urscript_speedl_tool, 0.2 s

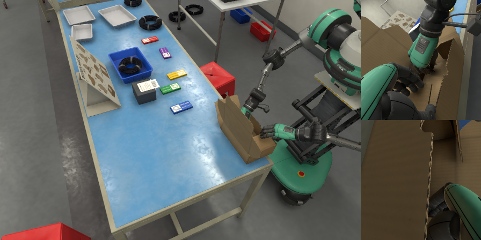R 285 1025 812, -60 80 5, -11 -1 -99, 0, tips 14 40 125, 20 53 125, 4 52 125, -12 51 121, -28 50 110. L 447 954 709, -30 94 14, 80 33 -50, 37, tips 24 -33 122, 21 -84 125, 5 -85 125, -12 -84 122, -28 -88 109. Base. Camera 1794, 1 76 65, 100 -1 0

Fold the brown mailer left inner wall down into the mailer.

speedl(in_tool([0.000, 0.000, 0.000, 0.00, 0.00, 0.00]), a=5) # right
rq_move(255) # right
set_thumb([0.000, 0.000, 0.000]) # right
set_index([0.000, 0.000, 0.000]) # right
set_middle([0.000, 0.000, 0.000]) # right
set_ring([0.000, 0.000, 0.000]) # right
set_little([0.000, 0.000, 0.000]) # right
speedl(in_tool([-0.057, -0.018, 0.019, -0.01, -0.37, 0.52]), a=5) # left
rq_move(11) # left
set_thumb([-0.008, -0.010, 0.000]) # left
set_index([0.000, -0.011, -0.003]) # left
set_middle([-0.002, -0.006, 0.002]) # left
set_ring([0.000, -0.004, 0.000]) # left
set_little([0.000, 0.003, 0.000]) # left
set_base([-0.002, 0.000, 0.00])
